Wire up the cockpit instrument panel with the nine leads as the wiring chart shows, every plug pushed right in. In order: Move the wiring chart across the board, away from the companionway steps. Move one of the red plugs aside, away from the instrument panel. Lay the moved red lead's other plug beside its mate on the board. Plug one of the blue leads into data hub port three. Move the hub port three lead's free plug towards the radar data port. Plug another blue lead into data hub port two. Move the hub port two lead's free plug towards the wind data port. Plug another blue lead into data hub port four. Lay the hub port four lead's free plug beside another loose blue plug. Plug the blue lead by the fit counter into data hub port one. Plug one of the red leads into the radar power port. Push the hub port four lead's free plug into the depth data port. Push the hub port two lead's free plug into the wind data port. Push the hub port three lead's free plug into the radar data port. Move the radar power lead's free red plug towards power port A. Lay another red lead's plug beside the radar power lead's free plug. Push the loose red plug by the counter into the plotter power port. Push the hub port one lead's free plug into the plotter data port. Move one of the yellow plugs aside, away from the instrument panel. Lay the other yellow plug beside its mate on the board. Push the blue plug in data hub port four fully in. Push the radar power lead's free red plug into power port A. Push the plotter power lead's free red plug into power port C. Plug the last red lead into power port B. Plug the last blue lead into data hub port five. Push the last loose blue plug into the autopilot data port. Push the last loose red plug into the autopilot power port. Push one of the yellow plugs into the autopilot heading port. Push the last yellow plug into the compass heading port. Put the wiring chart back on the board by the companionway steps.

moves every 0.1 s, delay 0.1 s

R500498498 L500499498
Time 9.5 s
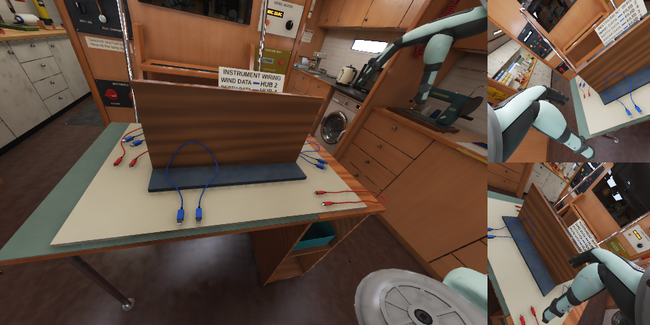C538 R569510329500600500447500585081t513490603i518589604m503590605e615510261 L463495282500600500553500415081t513510603i518411604m503410605e425482216 E467525

R499499498
R499499499 L499499499
Re502498501 Le498499501
hold
Re504495500 Le497495500
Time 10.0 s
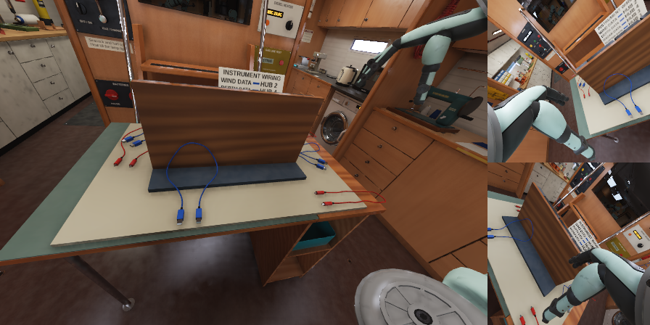C538 R569510329500600499447500585081t513490603i518589604m503590605e615510261 L463496282500600500553500415081t513510603i518411604m503410605e425482216 E467525

R500499498e505494500 Le496494500
Re506493500 L500499498e496493500
Re506493500 Le495494501
R499499499e506491499 Le496492500
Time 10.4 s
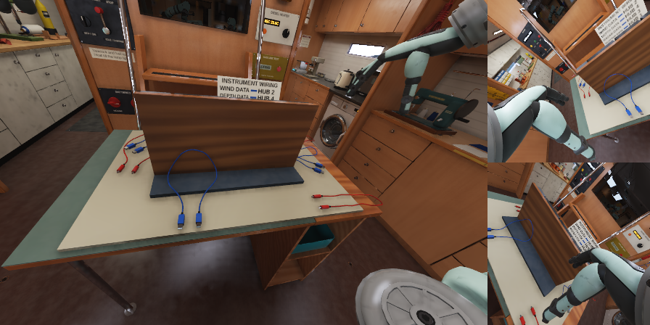C537 R567515332500600499447500585081t513490603i518589604m503590605e615512264 L461500285500600500553500415081t513510603i518411604m503410605e422484218 E467525

Re506490499 Le496491500
Re507489498 Le496490500
Re507488498 L499500498e496489500
Re507487497 Le495489500
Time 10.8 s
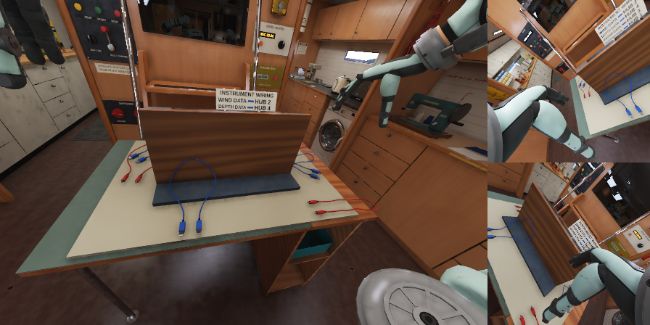C535 R564523336500600499447500585081t513490603i518589604m503590605e616516266 L459508288500600500553500415081t513510603i518411604m503410605e418487221 E467525

Re507486497 Le496489500
Re506484497 Le496488500
Re506483497 Le497487500
Re506483497 Le497487500
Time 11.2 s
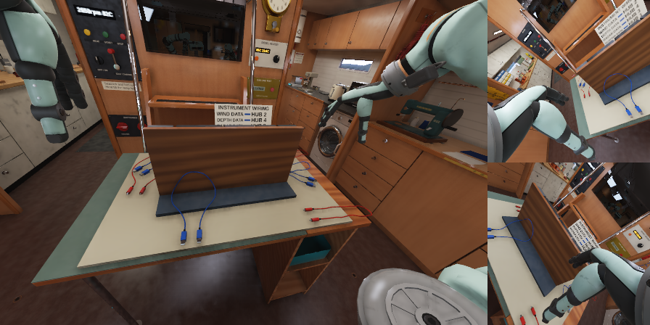C533 R561533341500600499446500584081t513490603i518589604m503590605e616519270 L455518293500600500554500416081t513510603i518411604m503410605e413492225 E467525

Re506483497 Le497487500
R500499499e506482497 Le497487500
Re505481497 Le497487501
Re505481498 Le498487501
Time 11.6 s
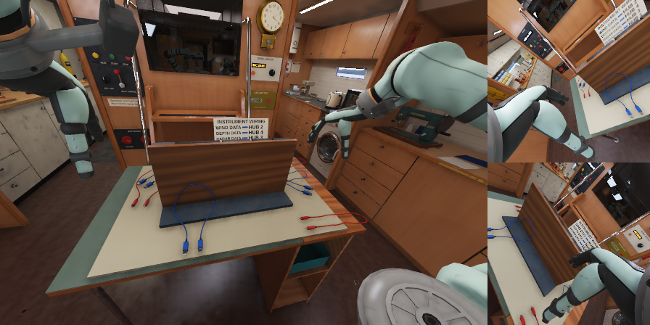C531 R557544346500600499446500584081t513490603i518589604m503590605e615522273 L452529298500600500554500416081t513510603i518411604m503410605e409497229 E467525

Re504481498 Le498487501
Re504481498 Le498488501
Re504481499 Le498488501
R499498498e504481499 Le498488502
